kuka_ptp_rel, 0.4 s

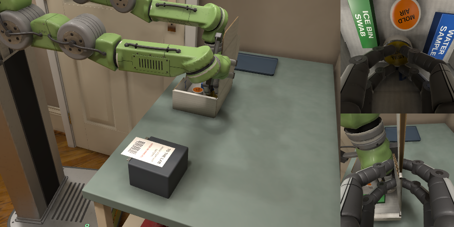R joints 8 17 57 15 95 -98 33, 665 -48 163, 25 87 -42, 96 -28 0, 6, tips 18 -11 144, 18 11 144, -18 11 144, -18 -8 145. L joints -18 34 40 16 31 -101 -57, 651 17 42, 10 -3 -99, 28 96 0, 5, tips 18 11 147, 18 -10 147, -18 -10 147, -18 11 146. Torso joints 747. Base. Camera 621 -980 597, -11 83 -55, 99 13 0

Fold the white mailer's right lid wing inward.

R: PTP_REL {A1 0.01, A2 -0.14, A3 -0.31, A4 0.07, A5 -0.03, A6 0.22, A7 -0.50}
R: GRIP(0.0)
R: SET_thumb({thumb_x 0.1, thumb_y 2.8, thumb_z -2.3})
R: SET_index({index_x 0.0, index_y -5.7, index_z -3.7})
R: SET_middle({middle_x 0.0, middle_y -4.6, middle_z -3.2})
R: SET_ring({ring_x 0.0, ring_y 4.1, ring_z -3.9})
L: PTP_REL {A1 2.25, A2 -28.61, A3 23.35, A4 20.44, A5 1.54, A6 -2.65, A7 -1.52}
L: GRIP(60.0)
L: SET_thumb({thumb_x 0.0, thumb_y 18.8, thumb_z -1.7})
L: SET_index({index_x 0.0, index_y -18.9, index_z -2.2})
L: SET_middle({middle_x 0.0, middle_y -22.9, middle_z 0.0})
L: SET_ring({ring_x 0.0, ring_y 22.9, ring_z 0.0})
SET_torso({t1 0.9})
